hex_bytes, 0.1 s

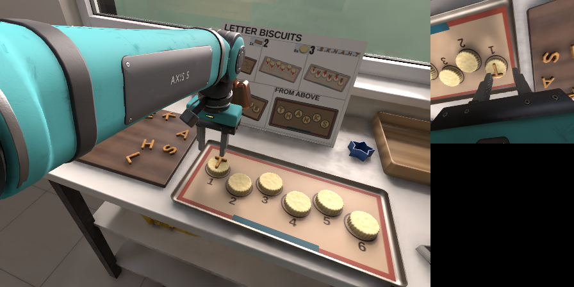R 9 376 421, -1 100 0, -93 -1 36, 44. Camera 448, 3 65 76, 100 -4 0

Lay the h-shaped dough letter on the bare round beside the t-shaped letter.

7EE9287DF7FE7F97908D3
